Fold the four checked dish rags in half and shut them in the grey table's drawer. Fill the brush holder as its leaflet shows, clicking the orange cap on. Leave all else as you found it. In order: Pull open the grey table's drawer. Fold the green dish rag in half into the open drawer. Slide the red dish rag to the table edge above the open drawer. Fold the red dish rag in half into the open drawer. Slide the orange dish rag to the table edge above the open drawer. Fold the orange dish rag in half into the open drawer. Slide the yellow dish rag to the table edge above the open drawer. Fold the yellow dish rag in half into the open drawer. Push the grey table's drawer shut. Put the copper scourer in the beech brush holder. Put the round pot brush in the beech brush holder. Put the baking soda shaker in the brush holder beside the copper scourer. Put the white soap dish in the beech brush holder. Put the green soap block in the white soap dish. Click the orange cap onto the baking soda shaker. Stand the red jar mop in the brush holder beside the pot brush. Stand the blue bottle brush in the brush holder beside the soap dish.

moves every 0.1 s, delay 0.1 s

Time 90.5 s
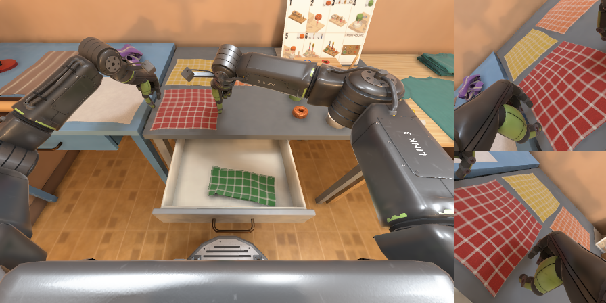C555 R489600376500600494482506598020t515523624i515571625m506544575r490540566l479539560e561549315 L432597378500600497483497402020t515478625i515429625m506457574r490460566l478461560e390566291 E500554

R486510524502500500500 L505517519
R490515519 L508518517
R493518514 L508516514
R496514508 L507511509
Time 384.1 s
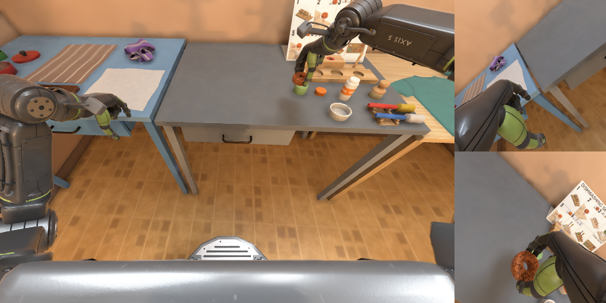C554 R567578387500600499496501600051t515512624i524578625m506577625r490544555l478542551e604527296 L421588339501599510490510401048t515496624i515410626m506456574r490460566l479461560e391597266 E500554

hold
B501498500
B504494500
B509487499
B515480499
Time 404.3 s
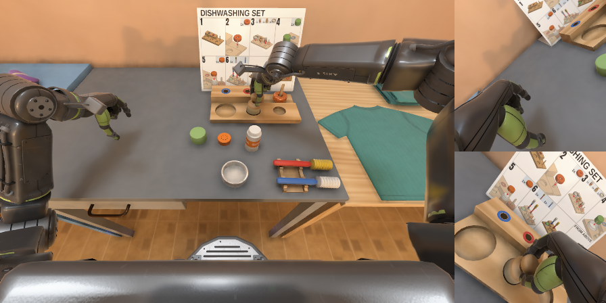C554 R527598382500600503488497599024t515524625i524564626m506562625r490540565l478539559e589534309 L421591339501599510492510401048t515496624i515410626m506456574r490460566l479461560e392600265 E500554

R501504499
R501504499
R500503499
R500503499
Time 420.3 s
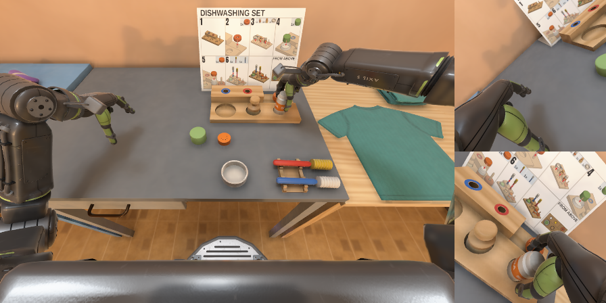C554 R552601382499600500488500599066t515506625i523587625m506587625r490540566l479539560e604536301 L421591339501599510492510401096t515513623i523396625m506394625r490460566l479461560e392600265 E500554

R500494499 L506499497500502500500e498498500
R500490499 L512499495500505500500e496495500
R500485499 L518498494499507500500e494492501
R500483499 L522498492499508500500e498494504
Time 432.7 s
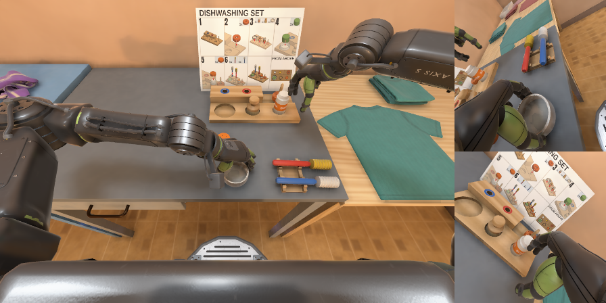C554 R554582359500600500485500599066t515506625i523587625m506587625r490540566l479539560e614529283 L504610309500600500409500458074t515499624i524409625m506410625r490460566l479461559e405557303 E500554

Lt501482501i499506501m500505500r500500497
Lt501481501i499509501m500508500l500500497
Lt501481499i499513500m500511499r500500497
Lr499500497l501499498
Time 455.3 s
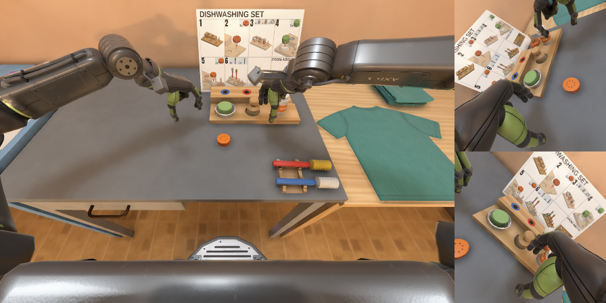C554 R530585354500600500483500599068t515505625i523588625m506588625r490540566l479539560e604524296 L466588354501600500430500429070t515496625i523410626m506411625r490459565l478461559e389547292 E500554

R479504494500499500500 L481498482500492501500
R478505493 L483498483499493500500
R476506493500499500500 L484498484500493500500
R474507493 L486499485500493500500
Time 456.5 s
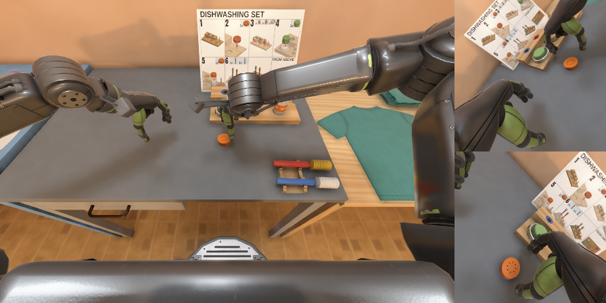C554 R500601347501600499478501598068t515505625i523588625m506588625r490540566l479539560e579529312 L448590335500600500455500411070t515496625i523410626m506411626r490459565l478461559e375550269 E500554

R494511497 L497499494500497500500
R498505498 L499499496
hold
R500499499
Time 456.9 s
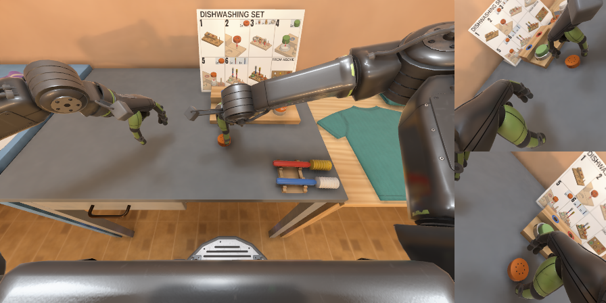C554 R498605347501600500479501598068t515505625i523588625m506588625r490540566l479539560e576532314 L446590333500600500459500409070t515496625i523410626m506411625r490459565l478461559e374550266 E500554

hold
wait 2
R502499499
R503499499 L502498499
hold
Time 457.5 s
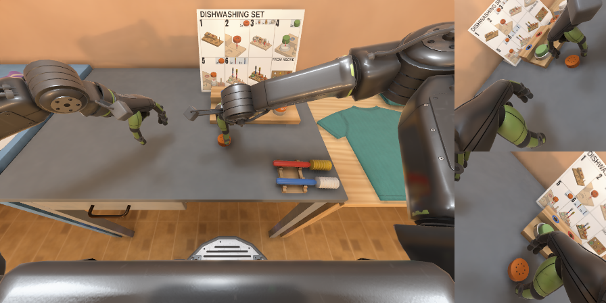C554 R498605347501600500478501598068t515505625i523588625m506588625r490540566l479539560e576532314 L446590333500600500458500409070t515496625i523410626m506411626r490459565l478461559e374550266 E500554

L502499499
hold
hold
R501501499
R501503499
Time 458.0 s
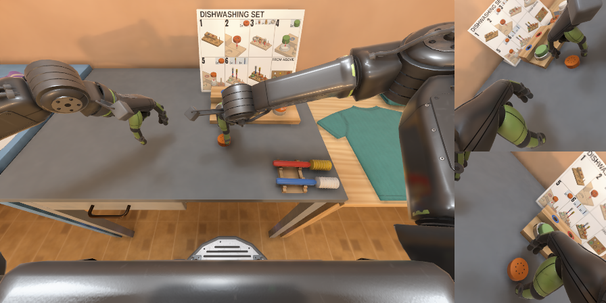C554 R498605347501600500478501598068t515505625i523588625m506588625r490540566l479539560e576532314 L447590333500600500458500409070t515496625i523410626m506411626r490459565l478461559e374550267 E500554

R501506499
R501508499501499501500
R501509499
R502509499
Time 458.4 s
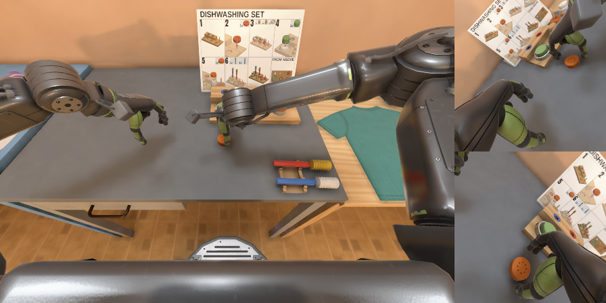C554 R498608347500600500478500598068t515505625i523588625m506588625r490540566l479539560e576534314 L447590333500600500458500409070t515496625i523410626m506411626r490459565l478461559e374550267 E500554

R501509499
R501509499
R501506499
R501504499
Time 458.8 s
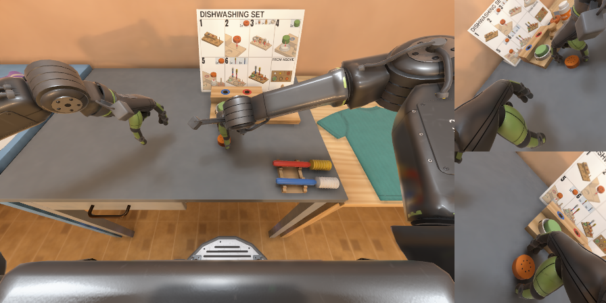C554 R498612347500600500478500597068t515505625i523588625m506588625r490540566l479539560e576537315 L447590333500600500458500409070t515496625i523410626m506411626r490459565l478461559e374550267 E500554

R501502499
hold
hold
Rt500505500i500494500m500494500
Rt500511500i500488500m500488500
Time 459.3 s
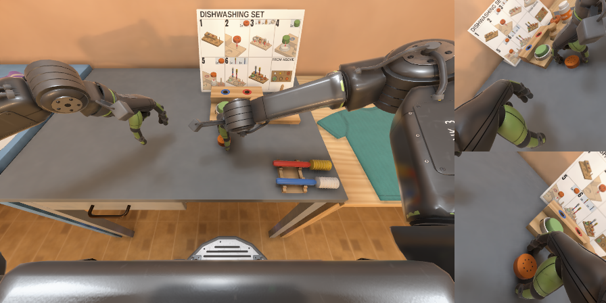C554 R498613347500600500478500597068t515505625i523588625m506588625r490540566l479539560e576538315 L447590333500600500458500409070t515496625i523410626m506411625r490459565l478461559e374550266 E500554

Rt500511500i500488500m500488500
Rt500510500i500488500m500488500
Rt500510500i500489500m500489500
Rt500498500i500500499m500495500
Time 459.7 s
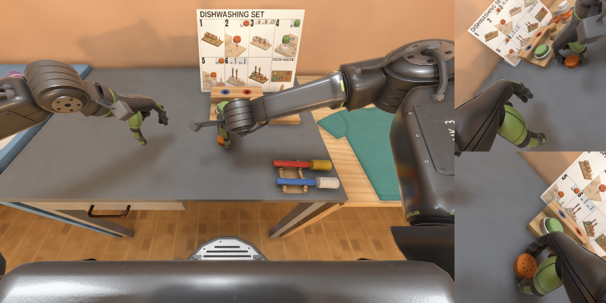C554 R498613347500600500478500597044t515516625i524575626m506575625r490540566l479539560e576538315 L447590333500600500458500409070t515496625i523410626m506411626r490459565l478461559e374550266 E500554

Rt501505499i500497499m500499499
Rt502520496i499491498m500494497r500500497l500501498
Rt503533491i498484496m500488495l501500497
Rt503534490i498482496m500486495r500500497l501500497
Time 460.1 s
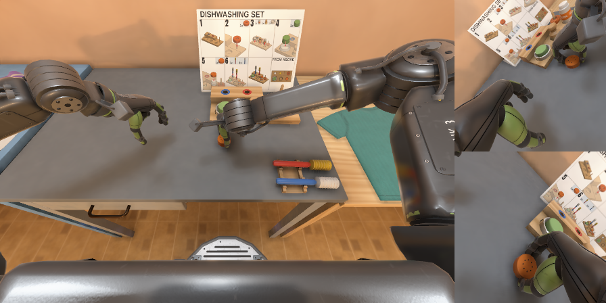C554 R498613347500600500478500597040t515517624i524573625m506571625r490540565l478539559e576538315 L447590333500600500458500409070t515496625i523410626m506411625r490459565l478461559e374550266 E500554

Rt503534490i498480495m499484495r500500497l501501497
Rr500500497l501500498
Rr500500497l500500498
Rt505534489m500485495r500500497l500500498
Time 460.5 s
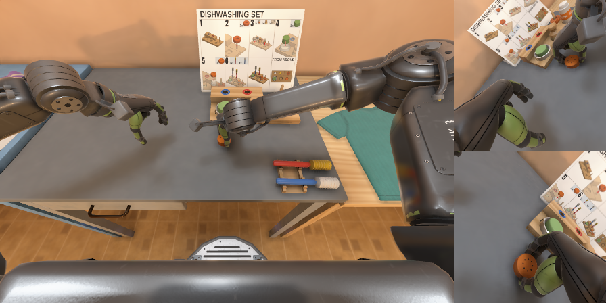C554 R498613347500600500478500597038t514518624i524572625m505570625r490540561l479540555e576538315 L447590333500600500458500409070t515496625i523410626m506411625r490459565l478461559e374550266 E500554

hold
R501498499r500501498l500501498
R501493499
R502487500
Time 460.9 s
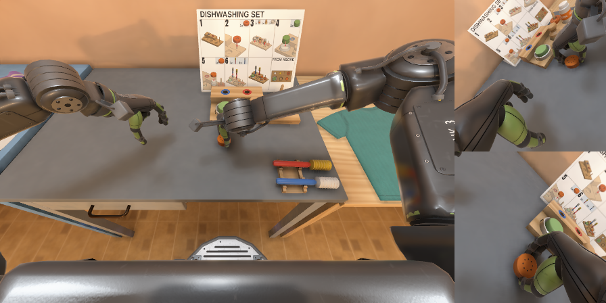C554 R498613347500600500478500597038t515519624i524573625m506570625r491540558l479540553e576538315 L447590333500600500458500409070t515496625i523410626m506411626r490459565l478461559e374550266 E500554

R504483500i497480495r499501499l500501499
R506479501
R508478502500501500500
R511478504r500501499
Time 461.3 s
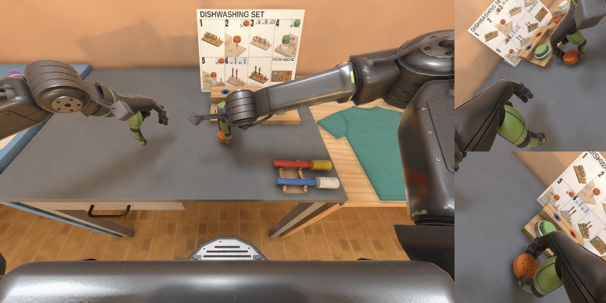C554 R499607347500600500478500597038t515519624i524573626m506570625r490542557l478541552e578534313 L447590333500600500458500409070t515496625i523410626m506411625r490459565l478461559e374550266 E500554

R515480506500501500500
R519480508500502500500
R521482508
R523482510500502500500
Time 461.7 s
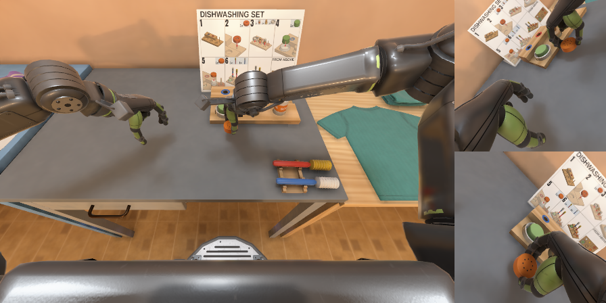C554 R505598350500600500480500598038t515519624i524573626m506570625r490542556l478542551e583529311 L447590333500600500458500409070t515496625i523410626m506411626r490459565l478461559e374550266 E500554

R524484511e518491489
R525486511500502500500
R524488511
R523488511500502500500
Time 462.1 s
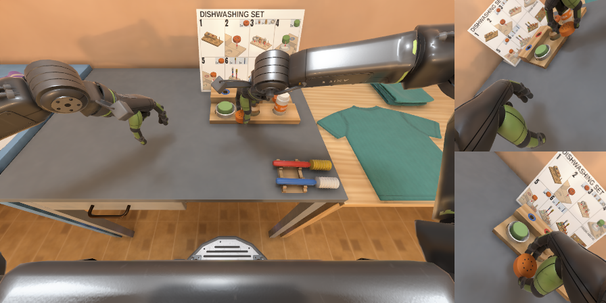C554 R515592355500600500482500598038t515519624i524573626m506570625r490542556l478542551e591526306 L446590333500600500458500409070t515496625i523410626m506411625r490459565l478461559e374550266 E500554

R522489511
R523490512500501500500
R523490513500501500500
R523491514500502500500
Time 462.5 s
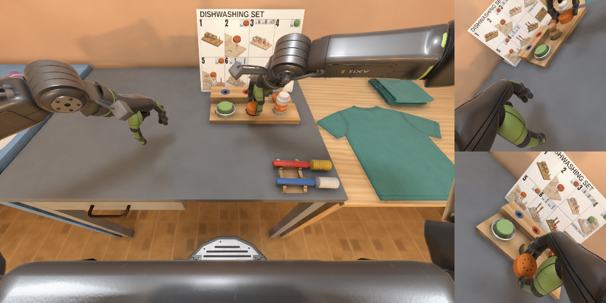C554 R524587360500600500484500599038t515519624i524573626m506570625r490542556l478542551e597526303 L446590333500600500458500409070t515496625i523410626m506411626r490459565l478461559e374550266 E500554

R523492514
R523492515501501500500
R523493515501501500500
R523495515500502500500
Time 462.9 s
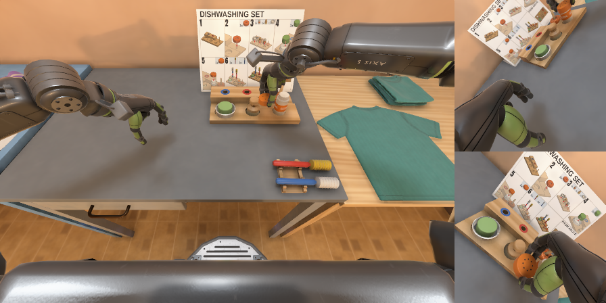C554 R534584367500600500486500599038t515519624i524573626m506570625r490542556l478542551e601527300 L446590333500600500458500409070t515496625i523410626m506411626r490459565l478461559e374550266 E500554

R523497515
R522498516
R523499517
R523500518
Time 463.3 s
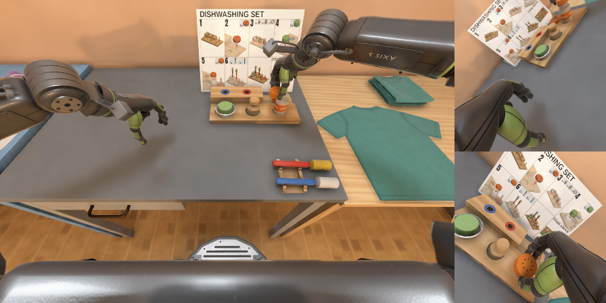C554 R543583374500600500488500599038t515519624i524573626m506570625r490542556l478542551e604528299 L446590333500600500458500409070t515496625i523410626m506411626r490459565l478461559e374550266 E500554

R519501515
R514502512501500500500
R508506507
R504509504e498501502
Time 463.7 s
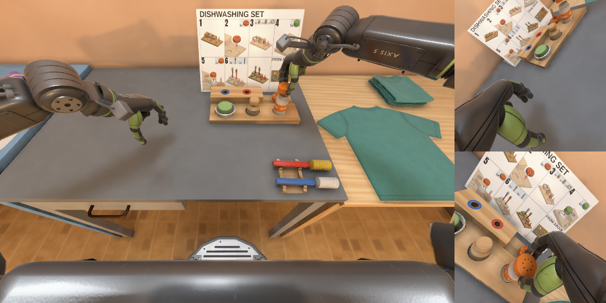C554 R550581381500600500488500599038t515519624i524573626m506570625r490542556l478542551e603528298 L446587333500600500458500409070t515496625i523410626m506411625r490459565l478461559e372547267 E500554

R502506501e499500501
hold
hold
hold
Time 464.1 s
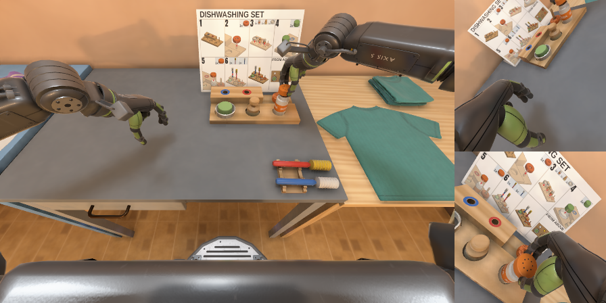C554 R552584382500600500488500599038t515519624i524573626m506570625r490542556l478542551e603529298 L446587333500600500458500409070t515496625i523410626m506411625r490459565l478461559e372547267 E500554

R501499499
R501501499
R501502498
R500503498
R500503499
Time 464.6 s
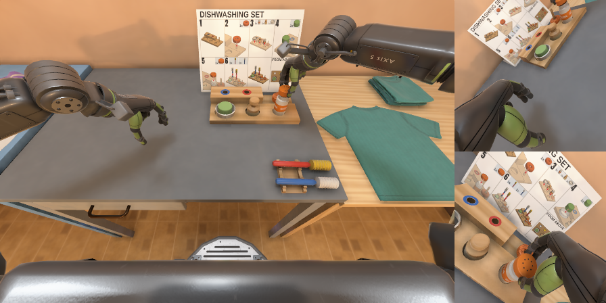C554 R552585382500600501489499599038t515519624i524573626m506570625r490542556l478542551e603529298 L446587333500600500458500409070t515496625i523410626m506411626r490459565l478461559e372547267 E500554

R500503499
R501502499
R501503499
R500503499
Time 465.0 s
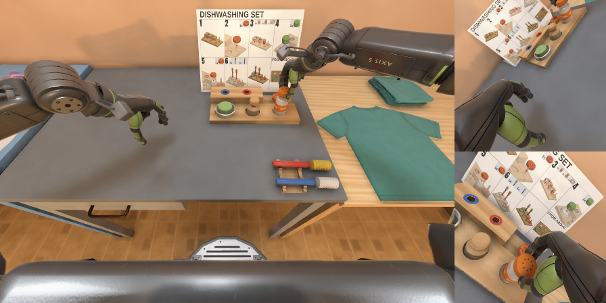C554 R552587382500600501489499599038t515519624i524573626m506570625r490542556l478542551e604530298 L446587333500600500458500409070t515496625i523410626m506411626r490459565l478461559e372547267 E500554

R500503499
R500502499t503533490r500501499
R500502498
R500502498
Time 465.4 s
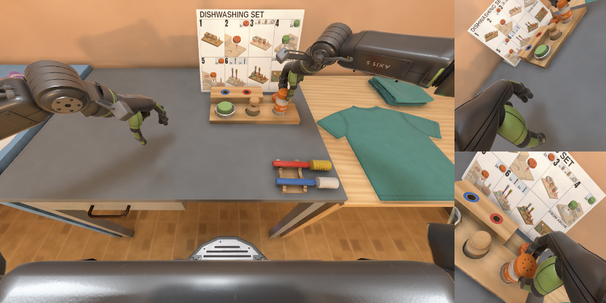C554 R552588382500600500488500599038t515519624i524573626m506570625r490543556l478542551e604530299 L446587333500600500458500409070t515496625i523410626m506411625r490459565l478461559e372547267 E500554

R501503499
R501503499
R500503499
R500504499
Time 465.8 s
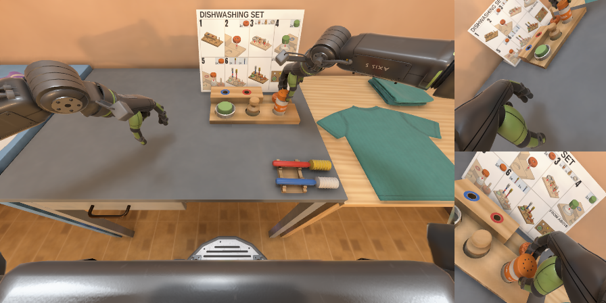C554 R552592382500600501488499599038t514519624i524573626m506570625r490543556l478542551e605534300 L446590333500600500458500409070t515496625i523410626m506411625r490459565l478461559e374550266 E500554

R501499499500500500500
R501499499
hold
hold
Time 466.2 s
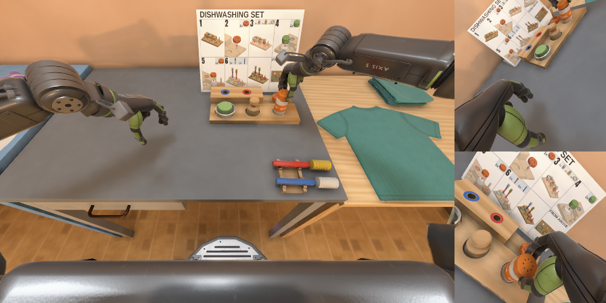C554 R552592383500600501488499599038t514519624i524573626m506570625r490543556l478542551e605534300 L446590333500600500458500409070t515496625i523410626m506411626r490459565l478461559e374550267 E500554

hold
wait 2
R500500499
R500501499
R500502499
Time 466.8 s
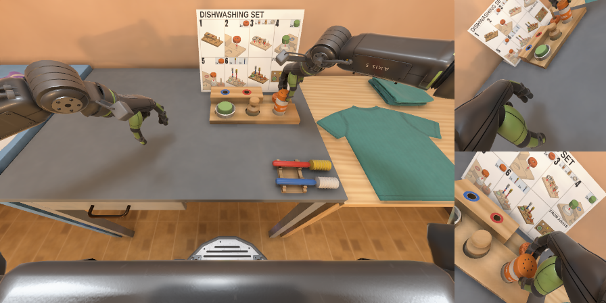C554 R552592382500600501488499599038t514519624i524573626m506570625r490543556l478542551e605534300 L446590333500600500458500409070t515496625i523410626m506411626r490459565l478461559e374550266 E500554

hold
R500503499499500500500
R500504499
hold
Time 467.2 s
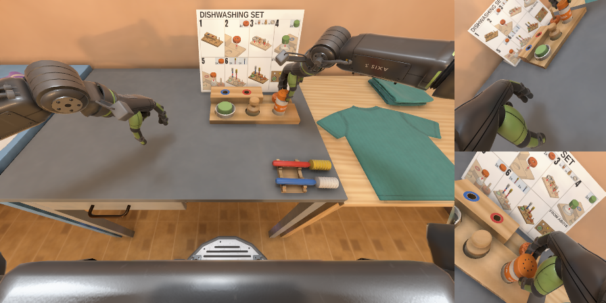C554 R552592383499600501488499599038t514519624i524573626m506570625r490543556l478542551e605534300 L446590333500600500458500409070t515496625i523410626m506411626r490459565l478461559e374550267 E500554

R500505499
R501506499
hold
R501506499
R501507498
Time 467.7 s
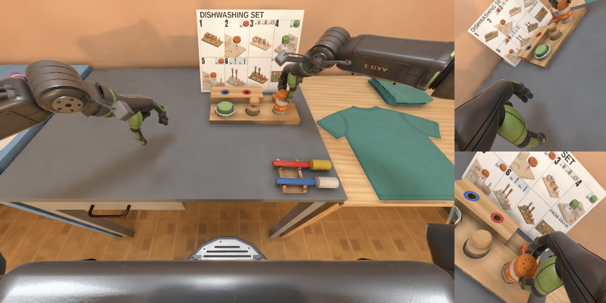C554 R552592383499600501488499599038t514519624i524572626m506570625r490543556l478542551e605534300 L446590333500600500458500409070t515496625i523410626m506411625r490459565l478461559e374550267 E500554

R501508498t505534490m500485494
hold
R501509499
hold
R501510498
R501511498
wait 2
R501509498
R501506498
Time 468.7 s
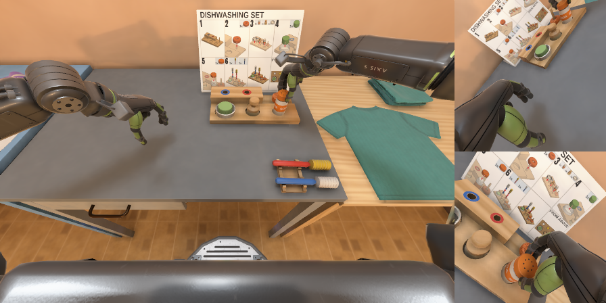C554 R552593383499600501488499599038t514518624i524572625m506570624r490543556l478542551e605535301 L446590333500600500458500409070t515496625i523410626m506411625r490459565l478461559e374550267 E500554

R501504498
R500502498
R500500498
R500498498
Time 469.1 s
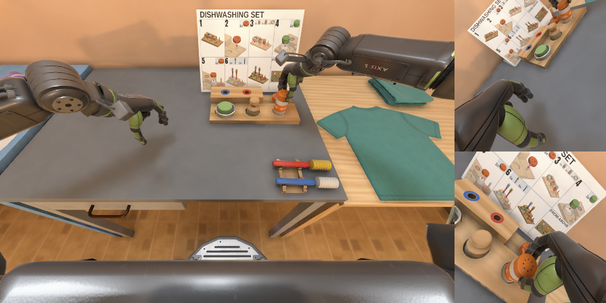C554 R552592383499600500488499599038t514518624i524572625m506570625r490543556l478542551e605534300 L446590333500600500458500409070t515496625i523410626m506411626r490459565l478461559e374550267 E500554

R500497499
R501496499
Rt503534490i498481495
hold
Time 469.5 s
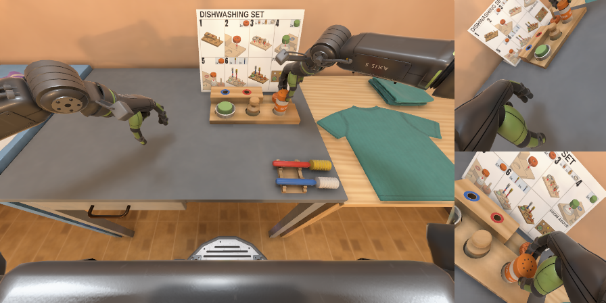C554 R552589382500600500489500599038t515518624i524572626m506570625r490543556l478542551e604531299 L446587333500600500458500409070t515496625i523410626m506411625r490459565l478461559e372547267 E500554

hold
hold
R500498499
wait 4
R500499499
R500500499
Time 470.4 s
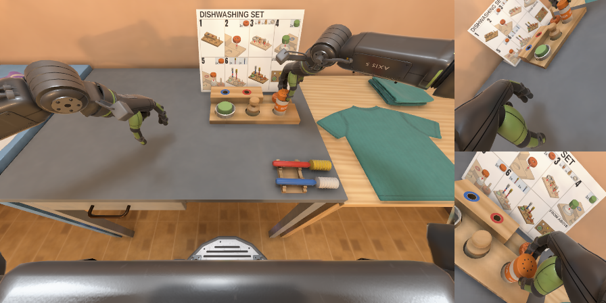C554 R552589382500600500489500599038t514518624i525572626m506570625r490543556l478542551e604531299 L446587333500600500458500409070t515496625i523410626m506411626r490459565l478461559e372547267 E500554

hold
R500500499
R500501499
hold
hold
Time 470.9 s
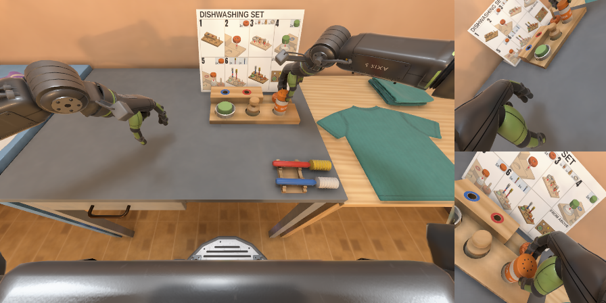C554 R552589382500600500489500599038t514518624i525572626m506570625r490543556l478542551e604531299 L446587333500600500458500409070t515496625i523410626m506411626r490459565l478461559e372547267 E500554

Rt502518497i498490498m500492498
Rt501500500i500499500m500499500
Rt500498500i500502500m500502500
Rt500497500i500505500m500504500
Rt501493500i500510500m500511500r500499502l500499502
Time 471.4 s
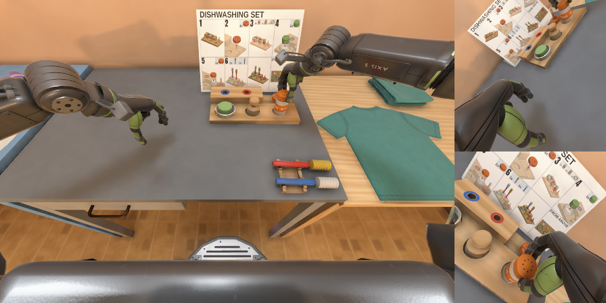C554 R552592383500600500488500599042t514515624i525573626m506571625r490543556l478542551e605534300 L446590333500600500458500409070t515496625i523410626m506411626r490459565l478461559e374550266 E500554

Rt501488500i500514500m500517500r500497503l500499504
Rt501492500i499510500m500512500r500498506l500499503
Rr500499503l501499505
Rt500501500r500500502
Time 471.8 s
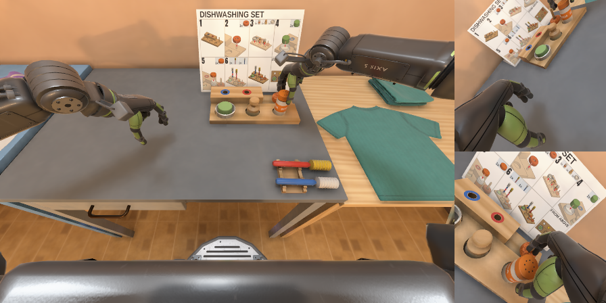C554 R552590382500600500489500599066t515506625i524587626m506587625r490540559l478540554e604532299 L446587333500600500458500409070t515496625i523410626m506411625r490459565l478461559e372547267 E500554

Rt500501500r500500502l501499503
Rl500500502
Rr500500502
Rr500500502l500500501
Rr500500502
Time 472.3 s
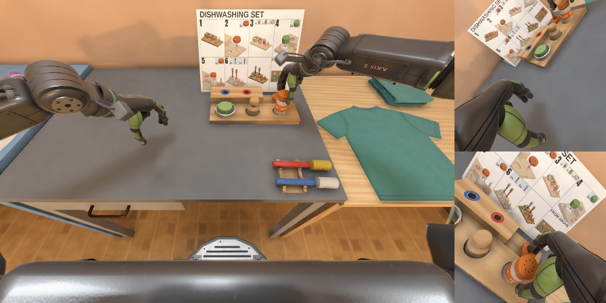C554 R552590382500600500489500599067t515506624i524588626m506587625r490540564l478539559e604531299 L446587333500600500458500409070t515496625i523410626m506411625r490459565l478461559e372547267 E500554

Rr500500502
R501497499 L500497499
R500491499e499491500 L500490499e500491501
R500482499e499483500 L500481499e500484501
R500474499e499479500 L501475499e501480501
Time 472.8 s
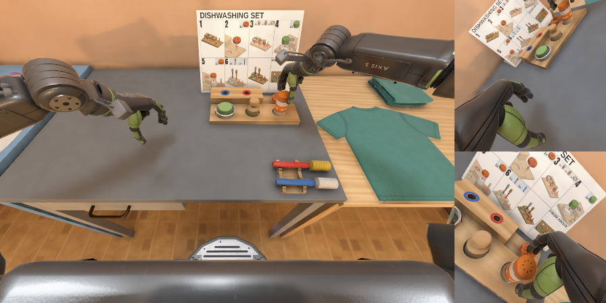C554 R552588382500600500489500599067t515506624i524588626m506587625r490540566l479539560e604531299 L445585333500600500458500409070t515496625i523410626m506411625r490459565l478461559e372546267 E500554

R501477499e500482500 L501478499e501482501
R501481499e500483501 L501481499e500483501
R500481499e500480501 L500480499e500480500
R500482499e499479501 L500482499e500479500
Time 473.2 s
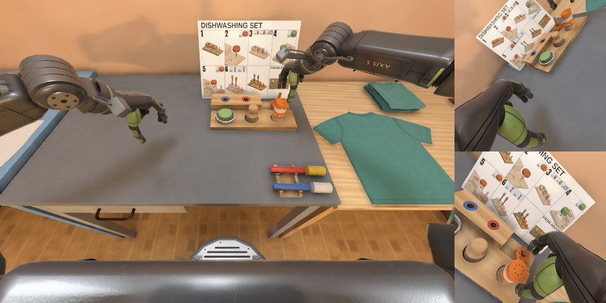C556 R553591379500600500490500599067t515506624i524588626m506587625r490540566l479539560e604535295 L447589332500600500456500410070t515496625i523410626m506411626r490459565l478461559e373551267 E500554

R500489499e499486501 L500489499e500485500
hold
hold
hold
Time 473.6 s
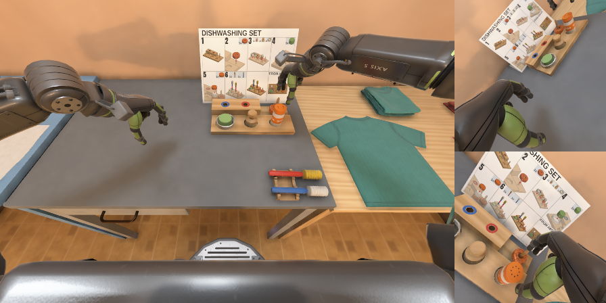C555 R553592380500600500489500599067t515506624i524588626m506587625r490540566l479539560e605533297 L447589332500600500457500410070t515496625i523410626m506411626r490459565l478461559e374549266 E500554

hold
hold
B499496500
B495486500
B490472501
